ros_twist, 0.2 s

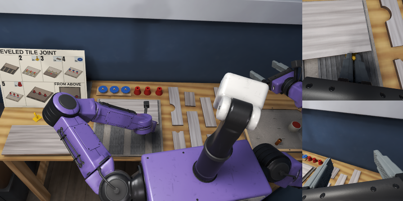R 415 -375 393, 94 16 -29, 22 -95 21, 94. L 448 69 45, 49 -24 -84, -45 -89 0, 7. Base. Camera -183 236 1048, 60 -16 -78, -19 -98 6

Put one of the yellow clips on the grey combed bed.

right_twist: {linear: {x: 0.000, y: 0.000, z: 0.000}, angular: {x: 0.00, y: 0.00, z: 0.00}}
right_gripper: {position: 0.094}
left_twist: {linear: {x: 0.032, y: -0.005, z: 0.000}, angular: {x: 0.00, y: 0.00, z: 0.00}}
left_gripper: {position: 0.000}
cmd_vel: {linear: {x: 0.000, y: 0.000}, angular: {z: 0.00}}
